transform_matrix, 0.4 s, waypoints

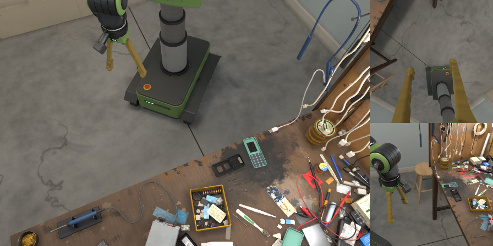R 648 118 192, 2 0 -100, 13 -99 0, 96. Camera 1107 495 866, -45 -17 -88, -36 93 1
matrix: 0.991 0.133 0.021 0.648 0.133 -0.991 0.005 0.118 0.022 -0.002 -1.000 0.192; gripper: 0.096

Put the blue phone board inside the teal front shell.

matrix: 0.952 0.300 0.055 0.682 0.298 -0.954 0.045 0.237 0.066 -0.026 -0.997 0.185; gripper: 0.079
